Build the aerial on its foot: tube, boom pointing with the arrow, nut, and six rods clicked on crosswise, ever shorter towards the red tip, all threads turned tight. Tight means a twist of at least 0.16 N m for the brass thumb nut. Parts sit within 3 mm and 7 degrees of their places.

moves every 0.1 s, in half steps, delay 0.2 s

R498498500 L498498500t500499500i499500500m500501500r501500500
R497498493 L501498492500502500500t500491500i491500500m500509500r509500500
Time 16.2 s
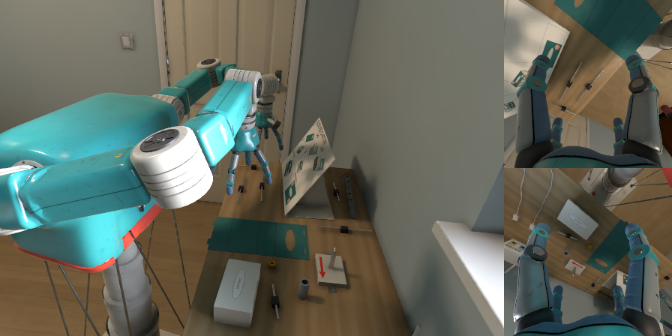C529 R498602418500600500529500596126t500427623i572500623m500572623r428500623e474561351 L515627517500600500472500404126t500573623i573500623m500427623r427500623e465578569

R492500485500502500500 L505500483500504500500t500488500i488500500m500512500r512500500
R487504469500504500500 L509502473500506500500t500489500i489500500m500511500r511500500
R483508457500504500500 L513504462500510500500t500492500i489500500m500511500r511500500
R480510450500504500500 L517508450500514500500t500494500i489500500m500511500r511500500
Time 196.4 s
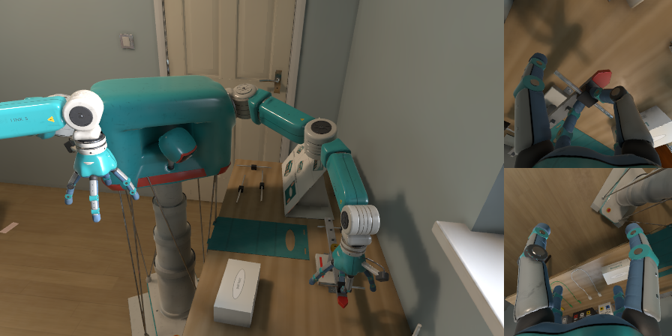C529 R418614406500600500598500519126t500427623i572500623m500572623r428500623e348570394 L568669396501600500490500400015t500513622i576500621m500485624r420500621e555597465

L501470504t500509500i506500497m500493499r495500497
L505460517500498500500t500517501i511500494m500484499r491500494
L513454533500494500500t500524501i512500493m500478500r487500491
L523462559500476500500t500522501i511500493m500478500
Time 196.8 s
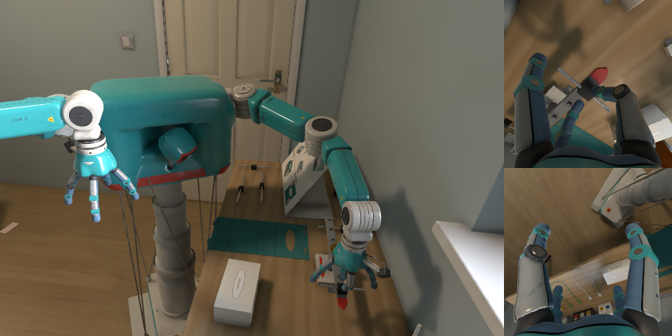C529 R418614406500600500598500519126t500427623i572500623m500572623r428500623e348570394 L568665396501600499490500400023t500517622i577500621m500481623r420500620e555595466

L531474580500454500500i509500493r492500494
L537484593500432500500i508500494r495500496
L538488598500416500500
L538494598500410502500r498500498
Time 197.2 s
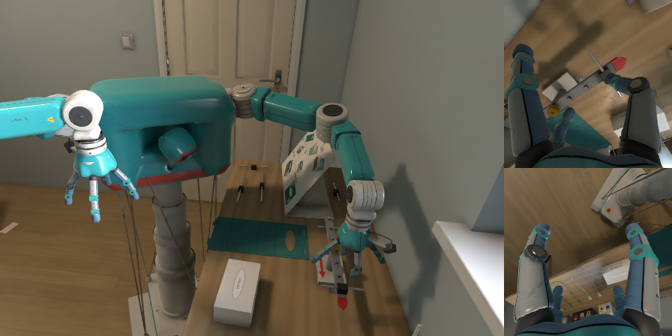C529 R418615406500600500598500519126t500427623i572500623m500572623r428500623e348570394 L573658408501600499509499400071t500543623i590500613m500458623r407500612e566588478

L538496600500408502500i501500499r499500499
L540498600502408500500
L540498600502408500500
L538496600500412502500
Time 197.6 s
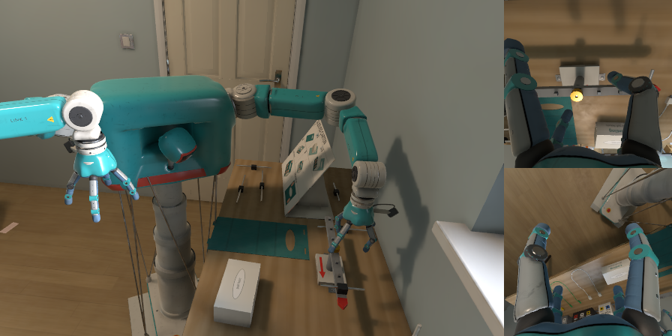C529 R418615406500600500598500519126t500427623i572500623m500572623r428500623e348571394 L581656429501600499569499427076t500545623i596500609m500455623r404500609e575582499

L538496602500422502500
L539498606500450500500
L538498612500476500500
L535496615500490500500
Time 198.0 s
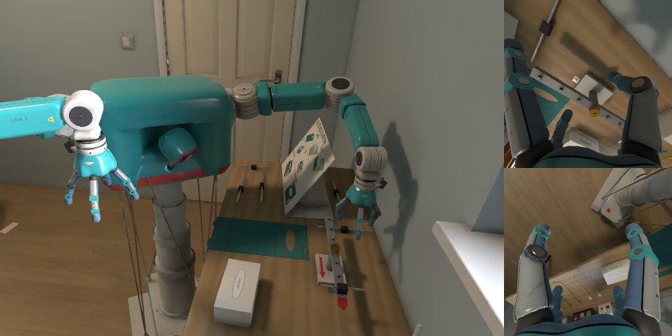C529 R418614406500600500598500519126t500427623i572500623m500572623r428500623e348570394 L590656452500600500599500484077t500545623i596500609m500455623r404500609e577578519

L533496617
L529498616
L527498616
L523498617
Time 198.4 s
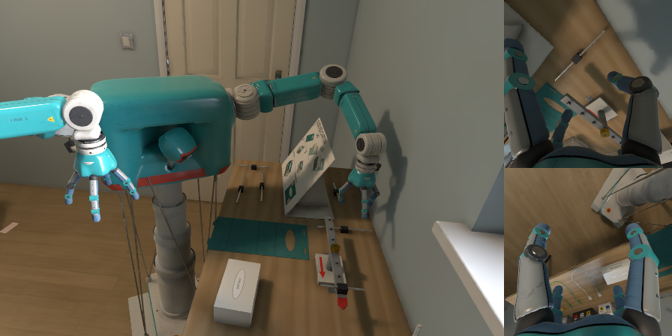C529 R418614406500600500598500519126t500427623i572500623m500572623r428500623e348570394 L597656477500600499600500496077t500545623i596500609m500455623r404500609e574572538

L520498619
L518498621e464476559
L517498618e462480555
L517504616e466484543
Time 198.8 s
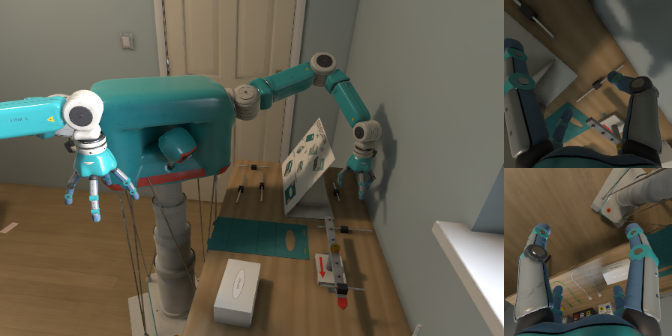C529 R418614406500600500598500519126t500427623i572500623m500572623r428500623e348570394 L602656503500600500600500495077t500545623i596500609m500455623r404500609e566566554

L517514616e474490532
L515530604e487498518
L513548589e502508502
L511564569
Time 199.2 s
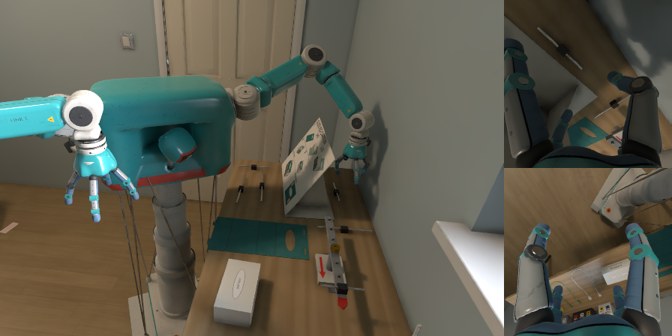C529 R418614406500600500598500519126t500427623i572500623m500572623r428500623e348570394 L605658529500600500600500495077t500545623i596500609m500455623r404500609e559562564

L506572548
L503568529
L502556514
L501538506
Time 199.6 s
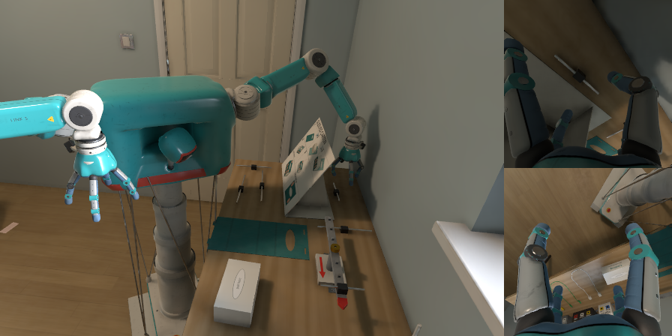C529 R418614406500600500598500519126t500427623i572500623m500572623r428500623e348571394 L607672545500600500600500495077t500545623i596500609m500455623r404500609e562565562

L500524502
L498510502
hold
hold
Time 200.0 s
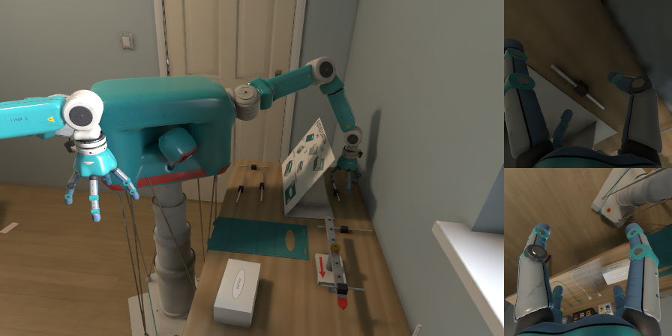C529 R418614406500600500598500519126t500427623i572500623m500572623r428500623e348571394 L608682547500600500600500495077t500545623i596500609m500455623r404500609e567569556

hold
L500498500
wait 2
L500506500
L500514500
L500518500
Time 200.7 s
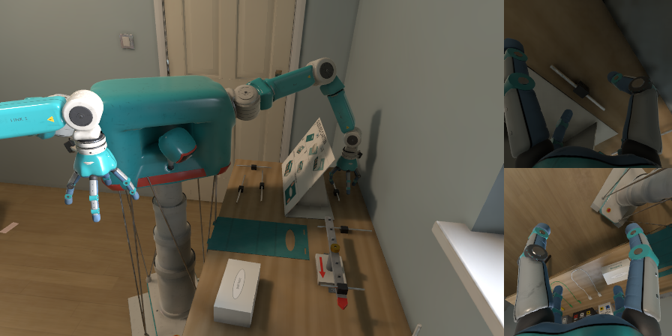C529 R418614406500600500598500519126t500427623i572500623m500572623r428500623e348571394 L608682547501600500600499495077t500545623i596500609m500455623r404500609e567569556

L500522500
L500522500
L502520500
L500514500
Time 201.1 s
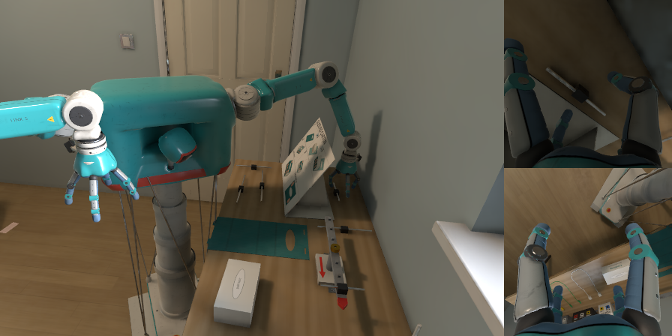C529 R418614406500600500598500519126t500427623i572500623m500572623r428500623e348571394 L608687547500600500600500495077t500545623i596500609m500455623r404500609e569572552

L500508500
L500506502
L500504502500500502500
hold
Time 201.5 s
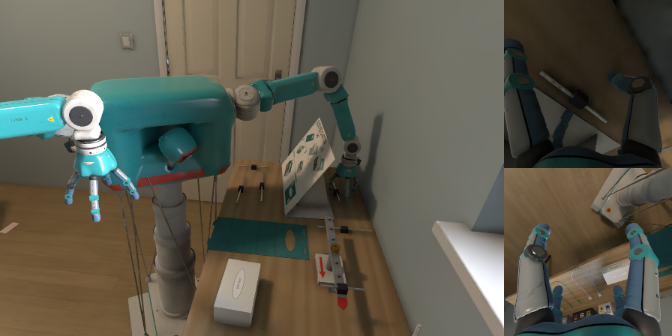C529 R418614406500600500598500519126t500427623i572500623m500572623r428500623e348571394 L608690546501600500600499495077t500545623i596500609m500455623r404500609e571575549

hold
hold
hold
Lt500496500m500504500
Lt500495500m500505500
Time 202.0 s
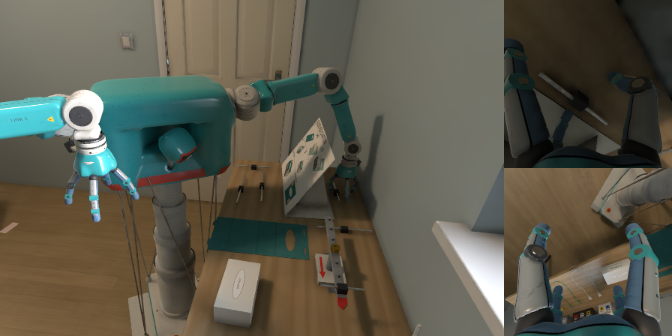C529 R418614406500600500598500519126t500427623i572500623m500572623r428500623e348571394 L608691547500600500600500495077t500545623i596500609m500455623r404500609e571575549

Lt500495500m500505500
Lt500495500m500505500
Lt500495500m500505500
Lt500495500m500505500
Lt500495500m500505500
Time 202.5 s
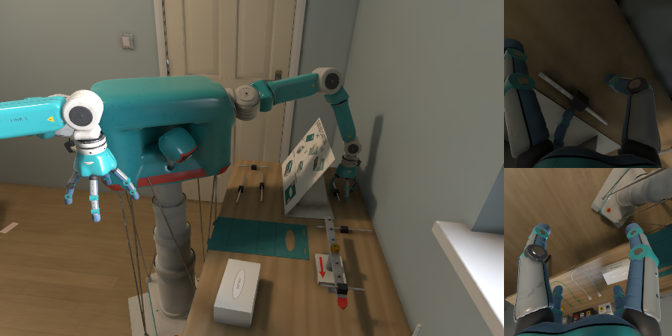C529 R418614406500600500598500519126t500427623i572500623m500572623r428500623e348571394 L608691547500600500600500495066t500539623i596500609m500460623r404500609e571575549

Lt500495500m500505500
Lt500495500m500505500
Lt500495500m500505500
Lt500495500m500505500
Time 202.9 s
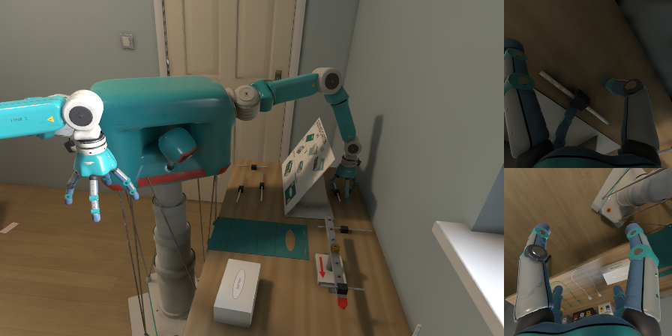C529 R418614406500600500598500519126t500427623i572500623m500572623r428500623e348571394 L608691547500600500600500495054t500533623i596500609m500465623r404500609e571575549

Lt500495500m500505500
Lt500495500m500505500
Lt500495500m500505500
Lt500495500m500505500
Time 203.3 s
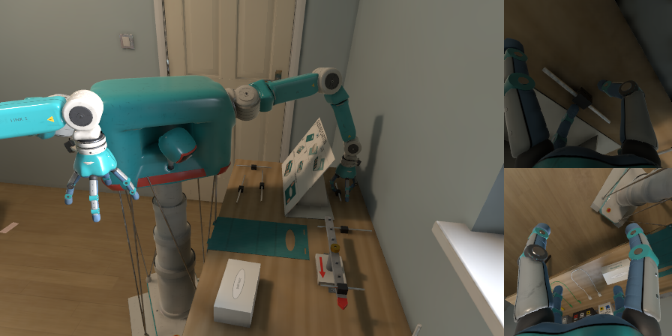C529 R418614406500600500598500519126t500427623i572500623m500572623r428500623e348571394 L608691547500600500600500495043t500527623i596500609m500471623r404500609e571575549

Lt500495500m500505500
Lt500495500m500505500
Lt500495500m500505500
Lt500495500m500505500
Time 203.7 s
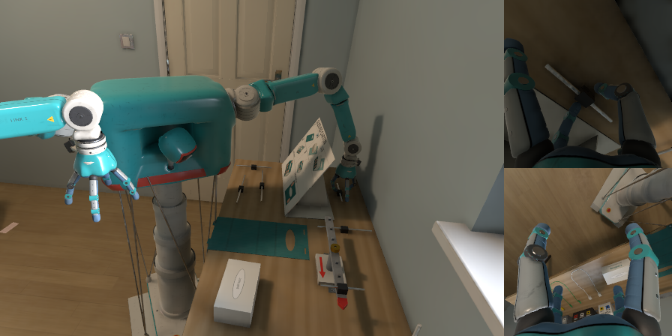C529 R418614406500600500598500519126t500427623i572500623m500572623r428500623e348571394 L608691547500600500600500495031t500521623i596500609m500476623r404500609e571575549

Lt500495500m500505500
Lt500495500m500505500
Lt500495500m500505500
Lt500493496m500510495
